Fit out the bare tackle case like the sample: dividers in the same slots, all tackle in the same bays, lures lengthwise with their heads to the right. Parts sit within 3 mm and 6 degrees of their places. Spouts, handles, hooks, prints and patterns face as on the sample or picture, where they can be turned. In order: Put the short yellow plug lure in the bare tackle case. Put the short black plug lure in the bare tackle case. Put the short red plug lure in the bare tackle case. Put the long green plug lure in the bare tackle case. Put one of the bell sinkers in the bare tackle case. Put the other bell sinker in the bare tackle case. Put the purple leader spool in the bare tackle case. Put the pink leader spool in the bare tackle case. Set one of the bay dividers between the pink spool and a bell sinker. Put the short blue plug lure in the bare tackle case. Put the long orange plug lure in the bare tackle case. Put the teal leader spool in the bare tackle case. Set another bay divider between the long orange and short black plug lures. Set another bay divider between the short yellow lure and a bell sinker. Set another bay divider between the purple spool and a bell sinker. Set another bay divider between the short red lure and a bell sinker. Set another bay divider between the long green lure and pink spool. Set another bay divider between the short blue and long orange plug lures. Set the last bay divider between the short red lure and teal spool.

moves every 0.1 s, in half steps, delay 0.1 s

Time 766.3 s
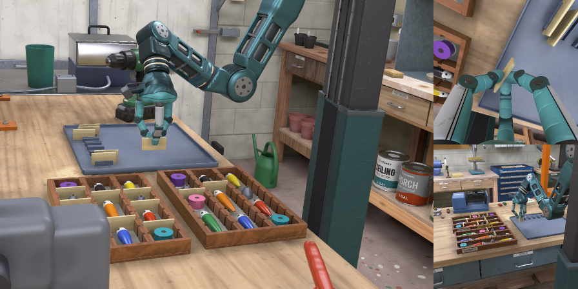C518 R472605570500600499469501595000t500489653i506503651m495503652e517576615

R606500436500498497500
R603498434
R605498435501498498500
R608500438
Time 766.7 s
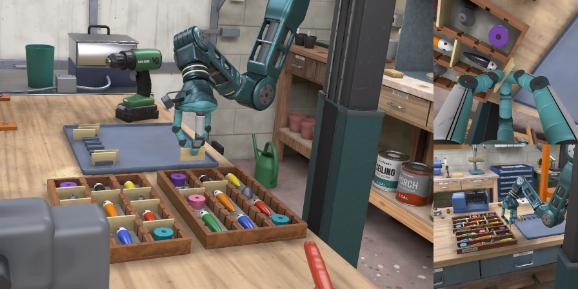C518 R496605555500600499467501595000t500489653i506503651m495503652e530580612

R603504447500496500500
R596508459500494500500
R571514472500494500500
R544520484
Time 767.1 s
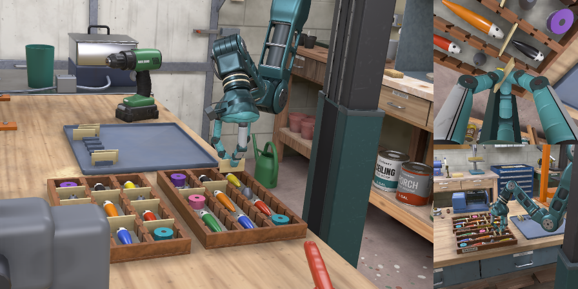C518 R518606545500600500464499593000t500489653i506503651m495503652e539582610

R522516492498498499500
hold
hold
hold
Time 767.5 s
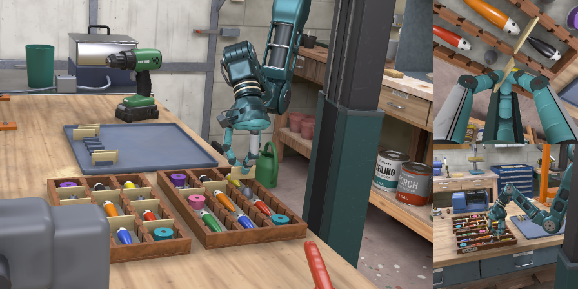C518 R522608543500600500463500593000t500489653i506503651m495503652e541582611

R499504502494498501500
R499510504492498501500
R499510504494498501500
R499508502
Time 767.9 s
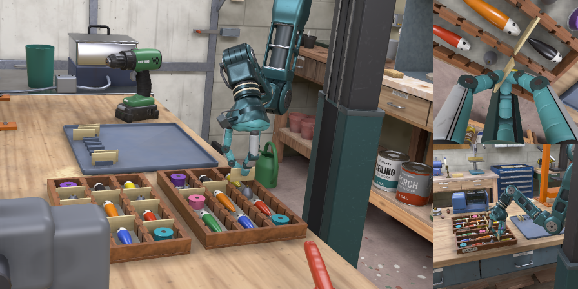C518 R522610543500600496462503592000t500489653i506503651m495503652e542583614

R500508500
R500510500
hold
hold
